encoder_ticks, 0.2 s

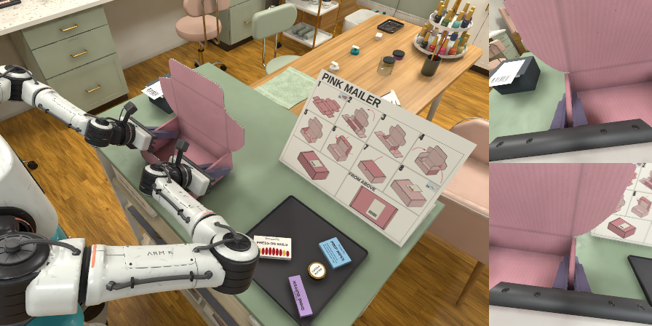R joints 65 34 -96 114 5 -80 95, 559 -114 38, 84 -2 -54, -2 -100 -1, 9. L joints 65 37 -95 115 5 -76 92, 562 121 38, 83 -2 -56, -2 -100 -1, 9. Torso joints 388. Base. Camera 107 -594 776, 51 45 -74, 66 -75 0
2789,2440,951,3350,2100,1134,3134,9,2784,2473,966,3357,2110,1179,3092,9,388,0,0,2048

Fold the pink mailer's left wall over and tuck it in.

2797,2483,943,3377,2107,1121,3150,0,2802,2428,953,3322,2119,1202,3089,0,389,0,0,2048
